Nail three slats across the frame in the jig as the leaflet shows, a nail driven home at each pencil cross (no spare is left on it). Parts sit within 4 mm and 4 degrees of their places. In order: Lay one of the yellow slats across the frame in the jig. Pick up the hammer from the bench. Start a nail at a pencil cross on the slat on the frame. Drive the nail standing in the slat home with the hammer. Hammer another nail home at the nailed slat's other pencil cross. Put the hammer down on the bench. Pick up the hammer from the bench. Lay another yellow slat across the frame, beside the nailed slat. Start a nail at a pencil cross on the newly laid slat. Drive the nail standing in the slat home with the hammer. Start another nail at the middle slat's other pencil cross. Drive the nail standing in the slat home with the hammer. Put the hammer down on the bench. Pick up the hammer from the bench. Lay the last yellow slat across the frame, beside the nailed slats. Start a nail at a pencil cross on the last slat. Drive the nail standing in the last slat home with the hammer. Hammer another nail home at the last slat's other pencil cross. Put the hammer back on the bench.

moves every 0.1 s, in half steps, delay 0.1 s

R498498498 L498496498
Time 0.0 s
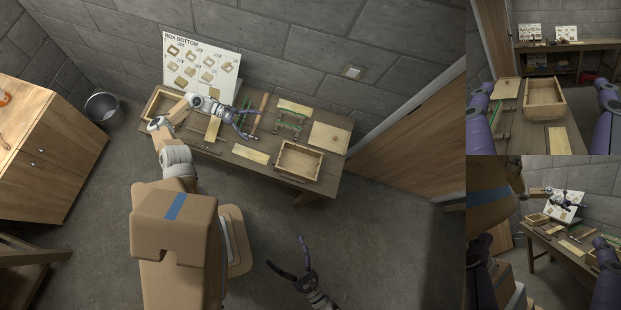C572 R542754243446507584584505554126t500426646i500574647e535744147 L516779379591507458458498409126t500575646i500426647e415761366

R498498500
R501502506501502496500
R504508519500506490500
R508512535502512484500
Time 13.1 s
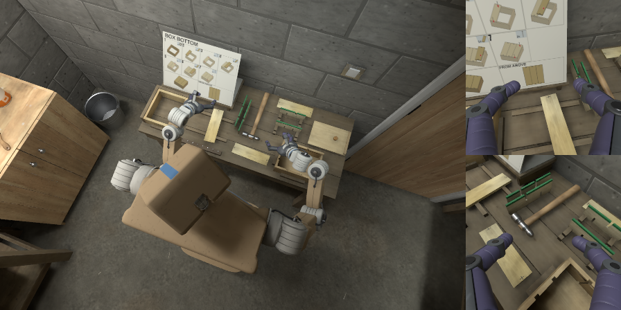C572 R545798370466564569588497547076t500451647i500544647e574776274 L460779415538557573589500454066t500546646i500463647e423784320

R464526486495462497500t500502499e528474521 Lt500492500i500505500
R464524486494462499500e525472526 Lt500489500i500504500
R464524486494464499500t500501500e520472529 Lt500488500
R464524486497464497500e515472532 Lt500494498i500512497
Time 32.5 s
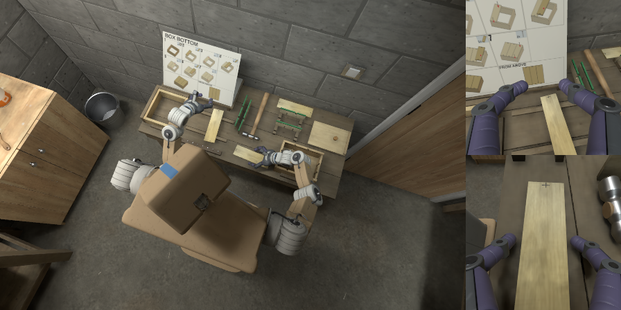C572 R521842362435571528540500592071t500456646i500543647e570768293 L460779415538557573589500454039t500528646i500472647e423784320

R500502498
R498502498
Ri500502500
hold
hold
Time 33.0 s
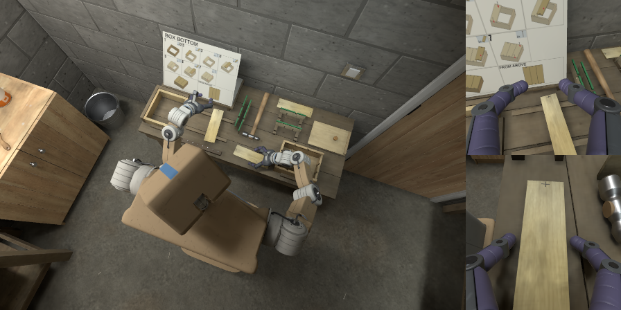C572 R521842362435571528540500592070t500456646i500543647e570768293 L460779415538557573589500454039t500528646i500472647e423784320

Rt500505500i500495500
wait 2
R499502496t500505500i500495500
Rt500505500i500495500
Ri500499500
Rt500505499
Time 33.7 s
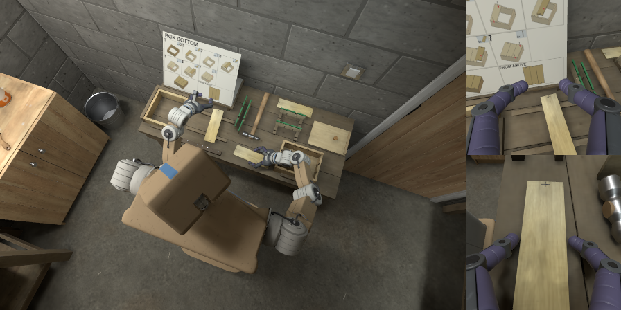C572 R521842362435571528540500592063t500461646i500540646e570768294 L460779415538557573589500454039t500528646i500472647e423784320

Rt500505499i500501500
Rt500505500
Rt500505500
hold
Rt500505500
Rt500505500
Rt500510498i500485498
Rt500521494i500468493
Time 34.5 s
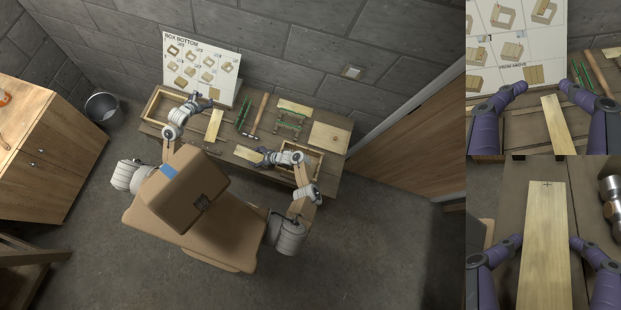C572 R521842362435571528540500592059t500466646i500541646e570768294 L460779415538557573589500454039t500528646i500472647e423784320

Rt500530489i500454484
Ri500456485
Rt500530489i500455484
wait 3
R501500496
R501498496
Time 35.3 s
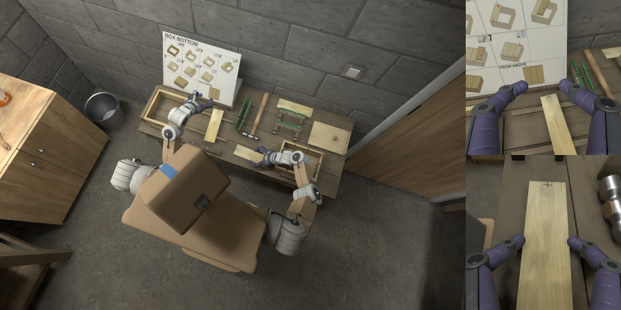C572 R521842362435571528540500592054t500468645i500539646e570768294 L460779415538557573589500454039t500528646i500472647e423784320

R501496496
R501500494t500526491i500461486
R499500494
R499498494
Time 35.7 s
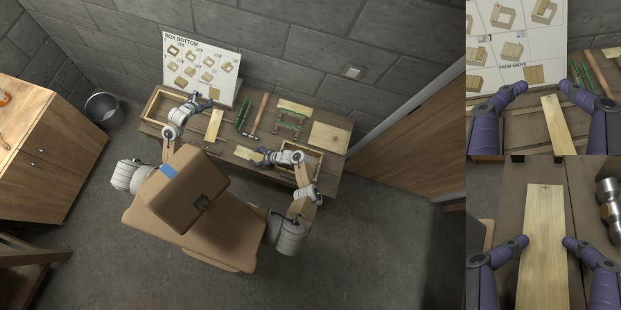C572 R521841362435571528540500592042t500473644i500532645e570768293 L460779415538557573589500454039t500528646i500472647e423784320

R499494496
R499492496
R498490498
R498492498
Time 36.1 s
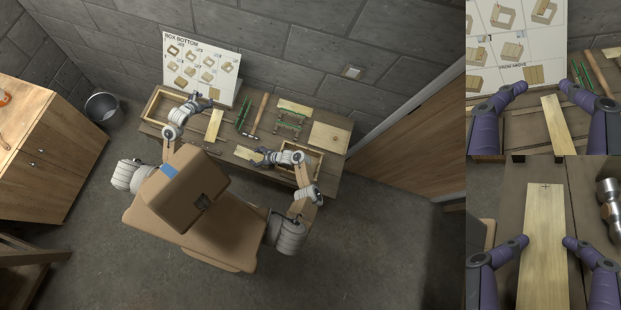C572 R521840362435571528540500592042t500474645i500532646e571768293 L460779416538557573589500454039t500528646i500472647e423784320

R498494498
hold
hold
R498492498
R498490498
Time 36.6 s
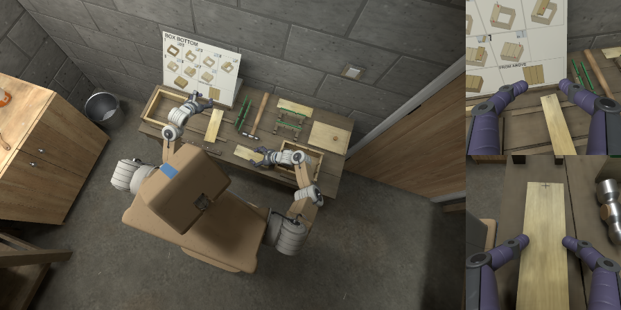C572 R521840362435571528540500592042t500474645i500532646e571768292 L460779415538557573589500454039t500528646i500472647e423784320

R498490498
R500488498
R500486498
R498484498
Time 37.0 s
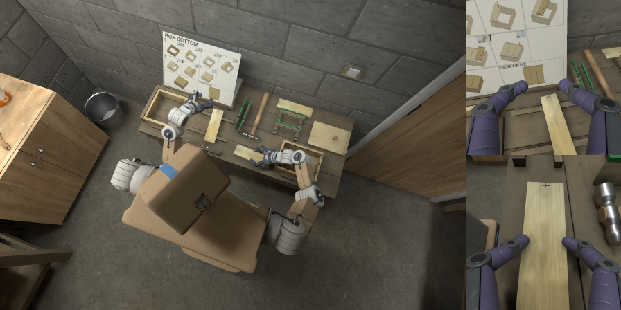C572 R521838362435571528540500592042t500474645i500532646e572768292 L460779415538557573589500454039t500528646i500472647e423784320

R498482498
R498480498
R498478498
R498480498
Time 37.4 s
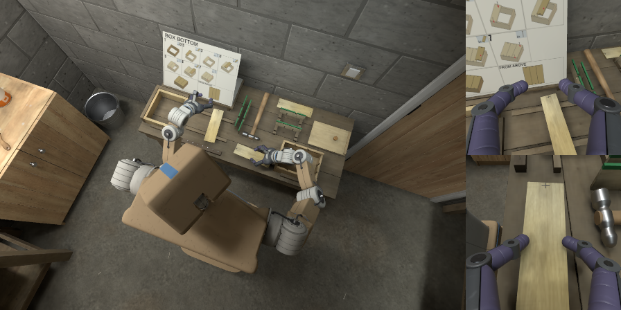C572 R521835362435571528540500592042t500474645i500532646e573768291 L460779415538557573589500454039t500528646i500472647e423784320

R498488498
hold
R498496498
hold
R500494498
R498484498
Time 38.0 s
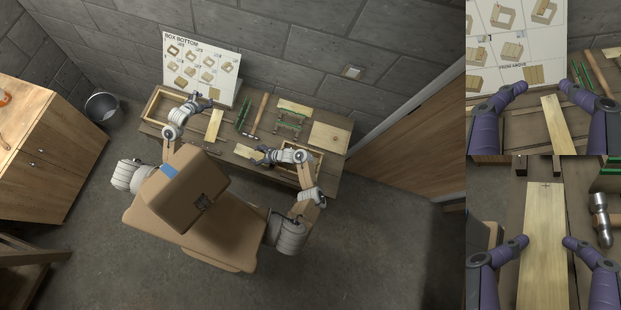C572 R521833362435571528540500592042t500474645i500532646e574768291 L460779415538557573589500454039t500528646i500472647e423784320

R498470498
R498456498
R498446498
R498438500
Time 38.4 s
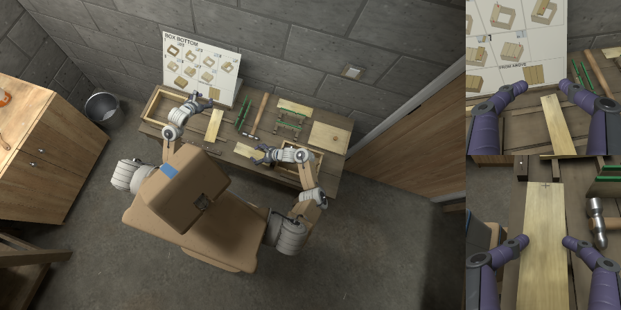C572 R521828361435571528540500592042t500474645i500532646e575767290 L460779415538557573589500454039t500528646i500472647e423784320

R500440500
R506440501
R514444501500502500500e529470507
R520456503500514500500e531480491
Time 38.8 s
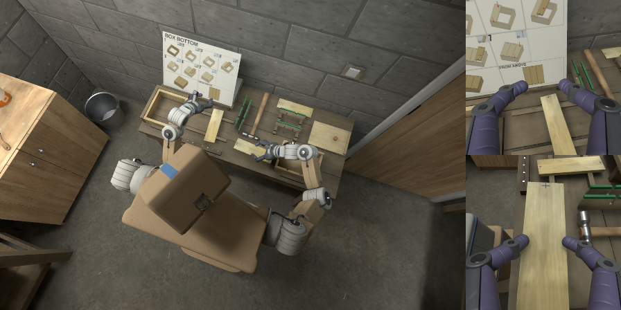C572 R522815362436571528540500592042t500474645i500532646e578764290 L460779415538557573589500454039t500528646i500472647e423784320

R522468503500528502500e521500472
R526476504502534502500
R532480505502536500500
R536486506500536500500
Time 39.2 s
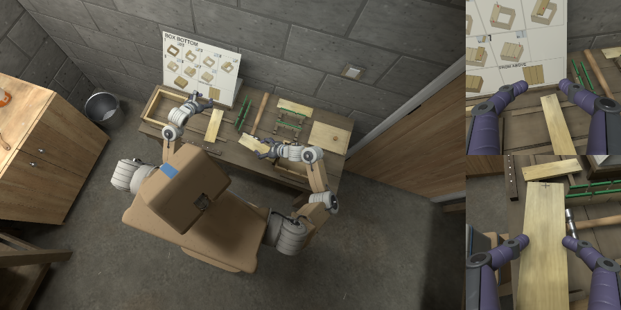C572 R527808363441571539555500583042t500474645i500532646e584763285 L460779415538557573589500454039t500528646i500472647e423784320

R536486506500536500500
R537486508502536500500e500514471
R537486508502536500500
R537488508500538500500
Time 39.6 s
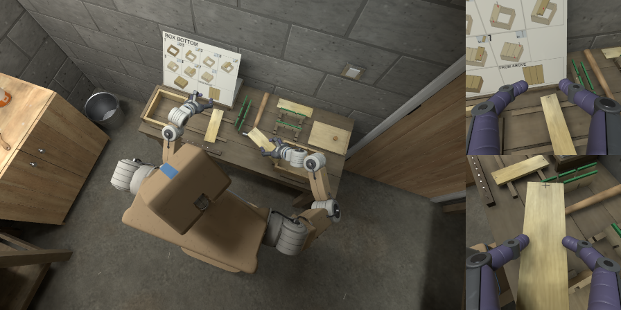C572 R536805366454570554576500565042t500474645i500532646e585766278 L460779415538557573589500454039t500528646i500472647e423784320

R535488508500536500500
R535486508500536500500
R537486508500536498500
R537486508502536498500
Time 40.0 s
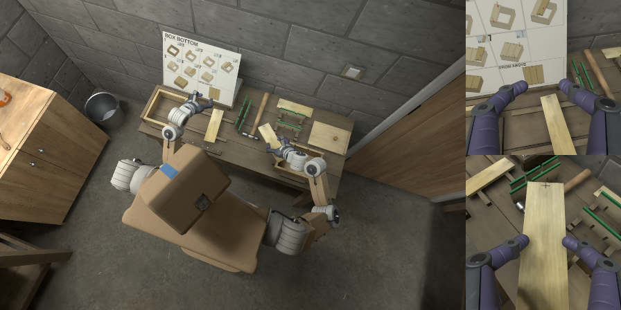C572 R545803368470570564591500542042t500474645i500532646e585767274 L460779415538557573589500454039t500528646i500472647e423784320

R535486508502536500500
R535486508500536500500
R535486510500536500500e482514508
R535486510500536498500e469522509
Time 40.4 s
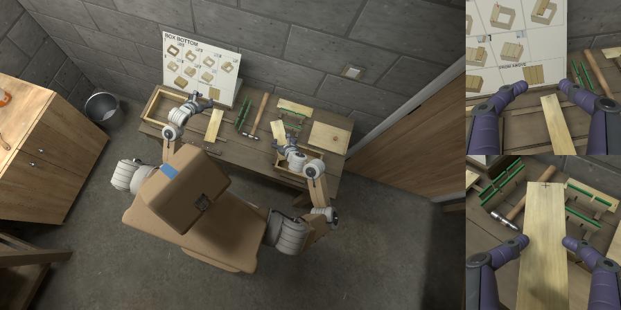C572 R555800371491570571599500513042t500474645i500532646e583769273 L460779415538557573589500454039t500528646i500472647e423784320

R535486510500538498500e462524512
R535484510500538500500e463522516
R533486508500534500500e466520513
R519492504500520498500e478512507
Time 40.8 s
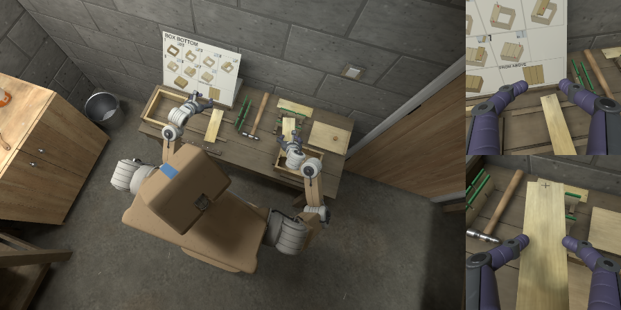C572 R563798373508570571599500488042t500474645i500532646e577773275 L460779415538557573589500454039t500528646i500472647e423784320

R504494499500508498500
R498494498
hold
hold
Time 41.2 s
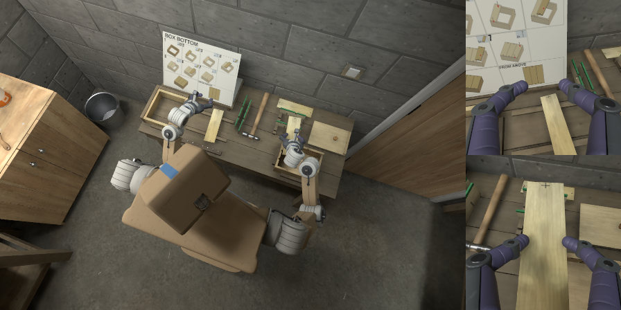C572 R565797374515570570598500478042t500474645i500532646e574775276 L460779415538557573589500454039t500528646i500472647e423784320

B500504500
B499510500
B499517500
B499525500
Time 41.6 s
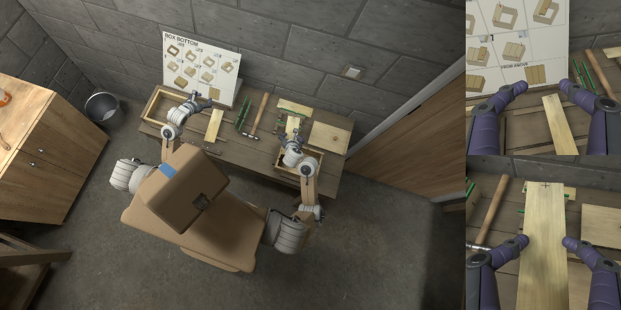C572 R562797375515570570598500479042t500474645i500532646e570775277 L457778416538557573589500454039t500528646i500472647e419784321

B499532500
B498539500
B498544501
B497550501
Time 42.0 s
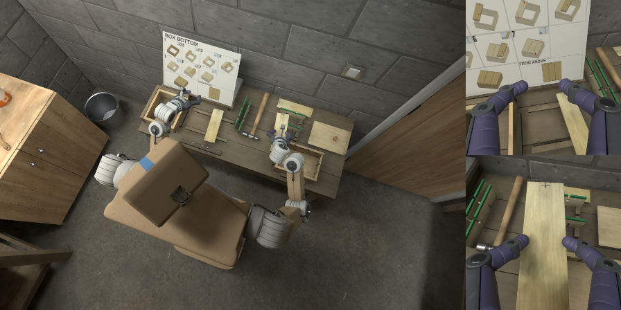C572 R546797380515570570598500479042t500474645i500532646e554775282 L441779421538557573589500454039t500528646i500472647e404784326

B497554500
B497560500
B497564501
B497566501
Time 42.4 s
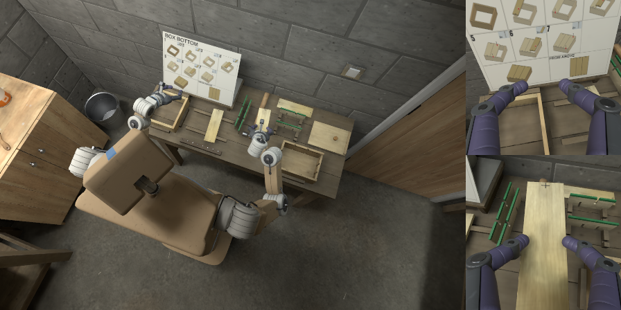C572 R525797386515570570598500479042t500474645i500532646e537775287 L420779428538557573589500454039t500528646i500472647e386784331

B496568500
B496569500
B496570500
B497571501
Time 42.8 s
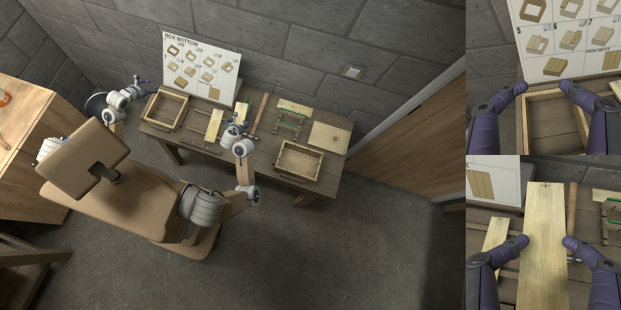C572 R496797395515570570598500479042t500474645i500532646e508775296 L391779436538557573589500454039t500528646i500472647e357784340

B497571501
B497568500
B496566500
B496562501
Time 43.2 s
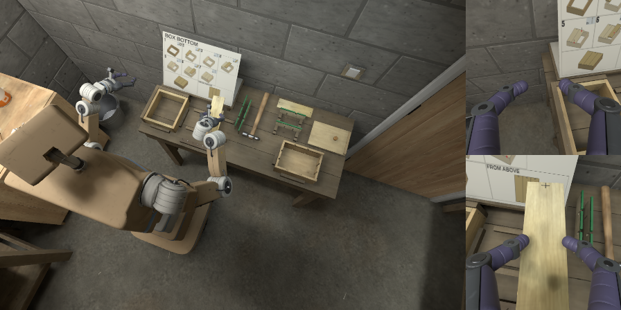C572 R466797404515570570598500479042t500474645i500532646e479775305 L361779446538557573589500454039t500528646i500472647e328784349

B497558501
B498554500
B498551500
B497543500
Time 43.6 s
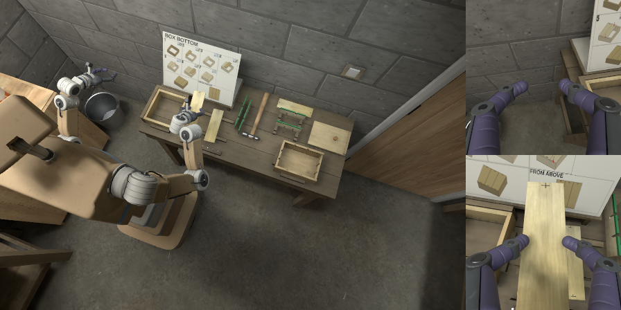C572 R442797412515570570598500479042t500474645i500532646e454775313 L337779453538557573589500454039t500528646i500472647e303784356

B498538500
B498531500
B499525500
B499517500
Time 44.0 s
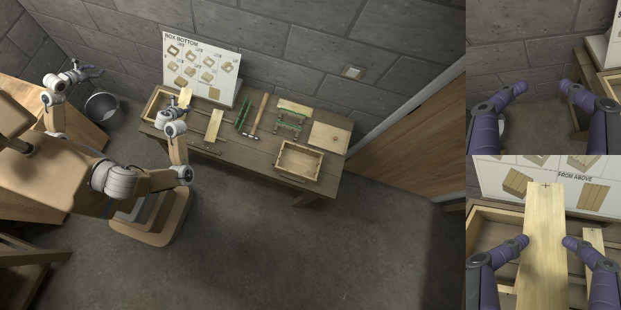C572 R427797416515570570598500479042t500474645i500532646e438775318 L322779457538557573589500454039t500528646i500472647e287784361

B500509500
hold
hold
hold
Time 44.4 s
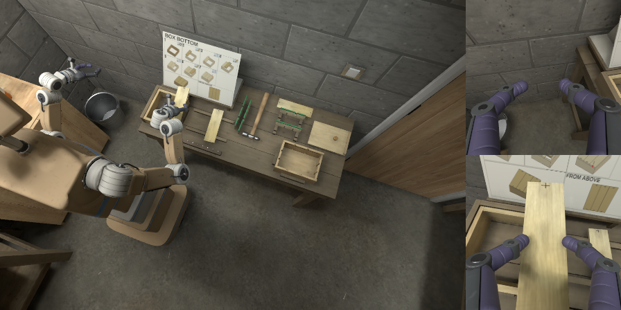C572 R424797417515570570598500479042t500474645i500532646e433775319 L319779458538557573589500454039t500528646i500472647e282784363

hold
hold
hold
R498504500e468526497 L498506498e499508504
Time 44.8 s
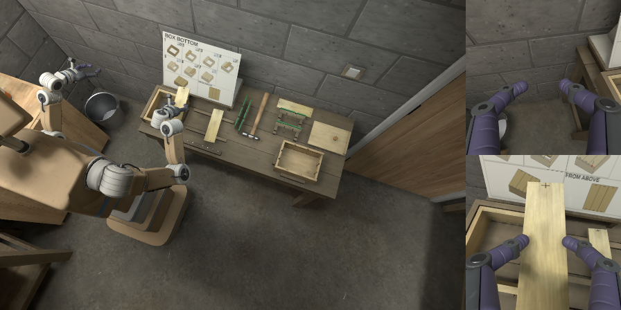C572 R424797417515570570598500479042t500474645i500532646e433775319 L319779458538557573589500454039t500528646i500472647e282784363

R498518500e426564491 L498520498e499522504
R499536496e411580486 L498536498e499536504
R499544496e424574483 L496544499e496542501
R498544498e438564486 L498544500e496542501
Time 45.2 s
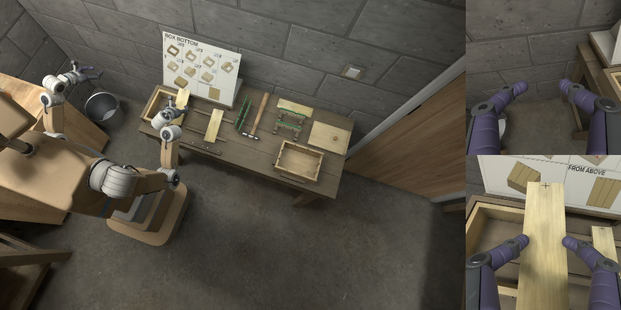C572 R424803417514570570598500480042t500474645i500532646e421786318 L319785458538557573589500454039t500528646i500472647e282788363

R500532498e446554496 L498534498e501540504
R501518496e451542501 L498522498e507530506
Re467520501
L500496498
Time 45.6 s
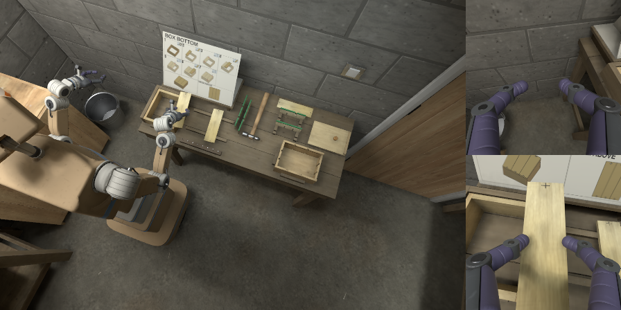C572 R424810417514570570598500480042t500474645i500532646e406798316 L319792458538557573589500454039t500528646i500472647e282797363

R500496498
hold
hold
R460496513500504500500
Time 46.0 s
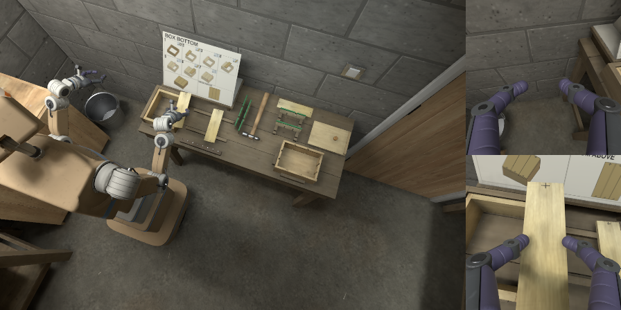C572 R424810417515570570598500479042t500474645i500532646e405798316 L319792458538557573589500454039t500528646i500472647e282797363

R418496526498508502500
R407502528495512503500
R405500530497512503500
R407500528498510502500
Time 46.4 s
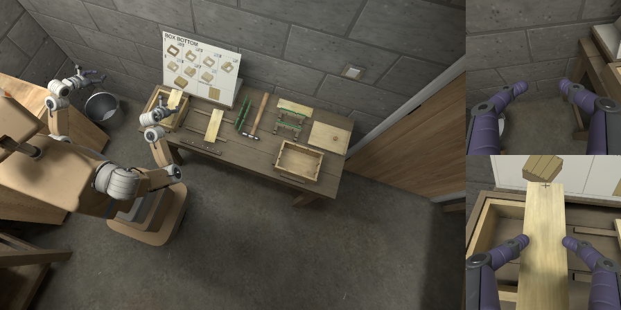C572 R409810423519571568596500472042t500474645i500532646e421793322 L319792458538557573589500454039t500528646i500472647e282797363

R405500528498510502500
R414510525497508503500
R429522523499506504500
R455538516500502502500
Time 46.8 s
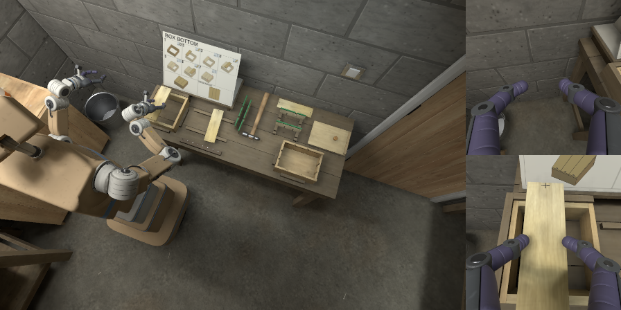C572 R390813429523573565594501465042t500474645i500532646e420784339 L319792458538557573589500454039t500528646i500472647e282797363

R476544513
R493530505
hold
hold
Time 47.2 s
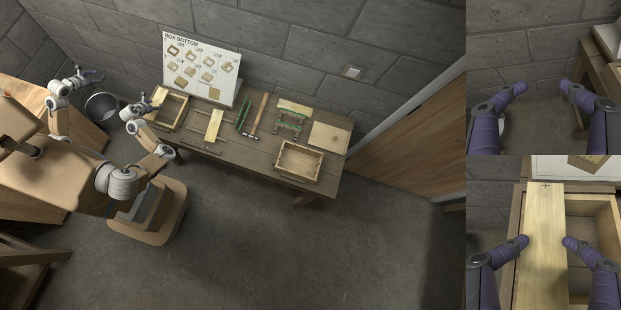C572 R386820432523573564593501464042t500474645i500532646e414784342 L319792458538557573589500454039t500528646i500472647e282797363

hold
hold
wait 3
R496506501
R491516504
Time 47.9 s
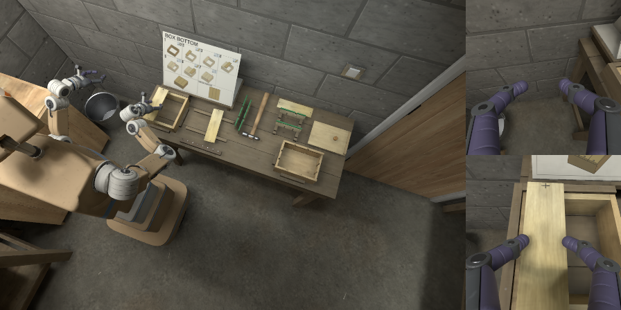C572 R386820432523573565594502465042t500474645i500532646e414784342 L319792458538557573589500454039t500528646i500472647e282797363

R489520504
R494516501
R498506500
hold
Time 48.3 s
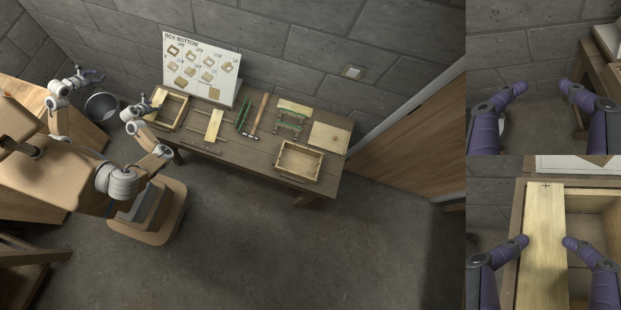C572 R384824433523573565594502465042t500474645i500532646e412785342 L319792458538557573589500454039t500528646i500472647e282797363

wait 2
R501498496
R501500496
R500500498
R500500498
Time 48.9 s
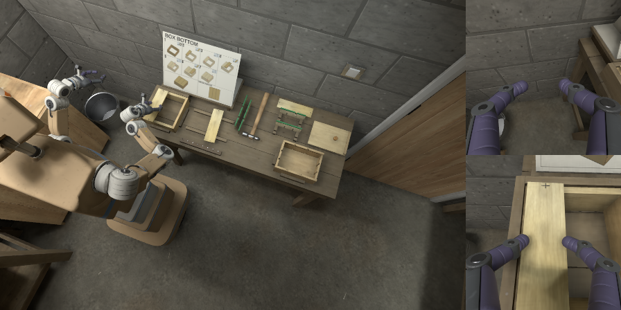C572 R384825433523573565594502465042t500474645i500532646e412785342 L319792458538557573589500454039t500528646i500472647e282797363

R498500498
hold
R498500498
hold
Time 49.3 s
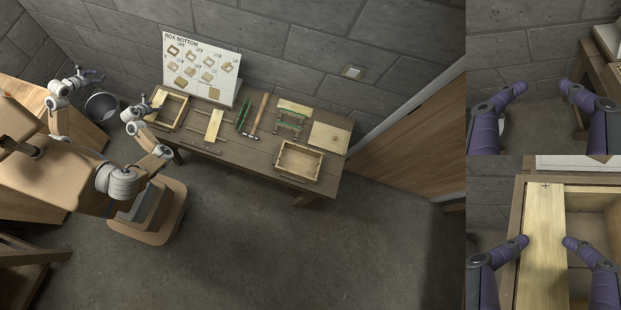C572 R384826433523573565594502465042t500474645i500532646e412785342 L319792458538557573589500454039t500528646i500472647e282797363

R500496498
hold
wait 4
R500498498
R498498500
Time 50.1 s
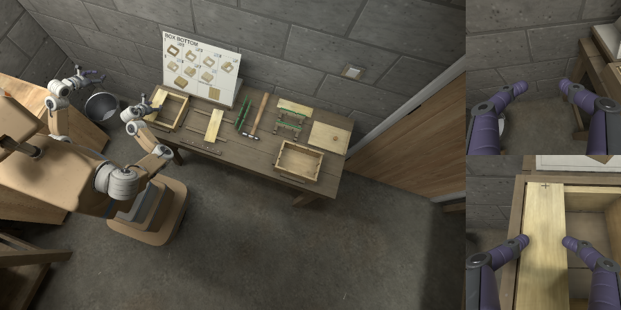C572 R384826433523573565594502465042t500474645i500532646e411785342 L319792458538557573589500454039t500528646i500472647e282797363

R498496502
R499496504500498502500
R499498504
R498498502
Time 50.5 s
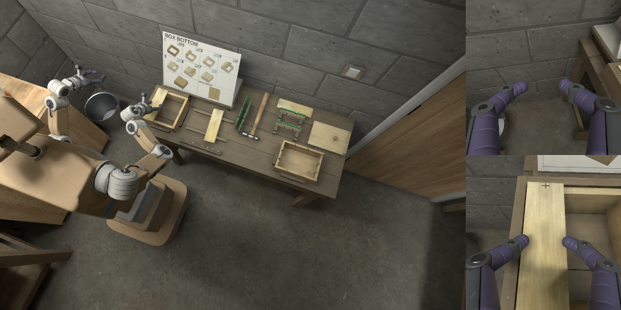C572 R384826434522573564594502466042t500474645i500532646e411785342 L319792458538557573589500454039t500528646i500472647e282797363

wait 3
Rt500521492i500465487
Rt500509497i500480495
Rt500494501i500498500
R500498498t500489502i500505501
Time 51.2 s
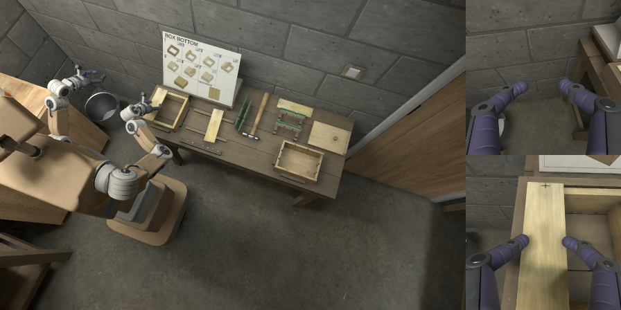C572 R383826435522573564594502466042t500473645i500532646e410785342 L319792458538557573589500454039t500528646i500472647e282797363

Rt500488501i500507501
Ri500509501
Rt500497500i500507501
Ri500502500
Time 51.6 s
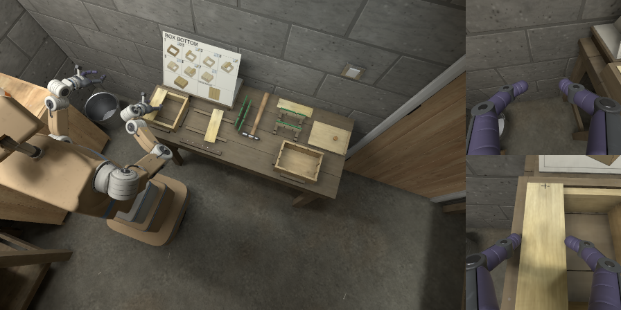C572 R383826435522573564594502466059t500462646i500537647e410785342 L319792458538557573589500454039t500528646i500472647e282797363

Rt500501500i500499500
hold
Ri500498500
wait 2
R501484496
R501468494502500500500
R501442486507494497500
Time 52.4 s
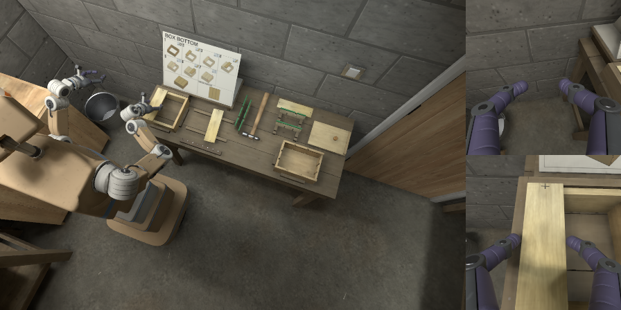C572 R383825434522573565594502466060t500462646i500538647e410785342 L319792458538557573589500454039t500528646i500472647e282797363

R499416477512486494500
R500404471514482493500
R501408469514482493500
R501440480510488494500
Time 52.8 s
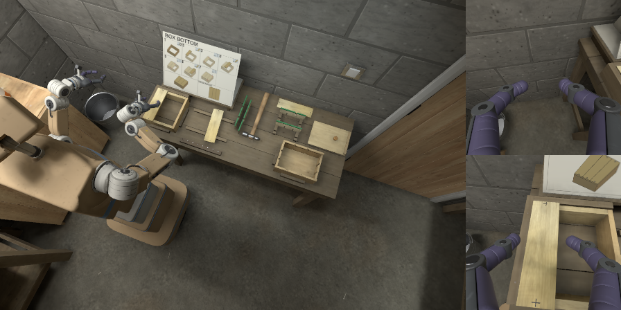C572 R383806430517567573597501476060t500462646i500538647e422781342 L319792458538557573589500454039t500528646i500472647e282797363

hold
hold
R498496498
hold
